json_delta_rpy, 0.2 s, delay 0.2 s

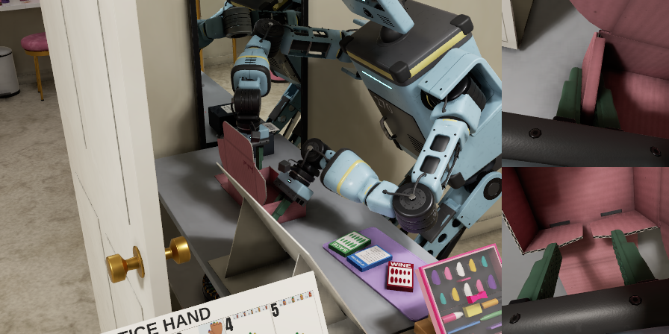R 548 -56 73, 2 1 -100, 99 15 2, 54. L 558 163 27, 67 9 -74, 13 -99 0, 9. Base. Camera 1030 1490 875, -27 -85 -44, -95 32 -3

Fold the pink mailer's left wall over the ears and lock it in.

{"right": {"position": {"x": -0.1, "y": 0.3, "z": -0.2}, "rotation": {"roll": 0.1, "pitch": -0.3, "yaw": 0.1}, "grip": 0.52}, "left": {"grip": 0.07}}
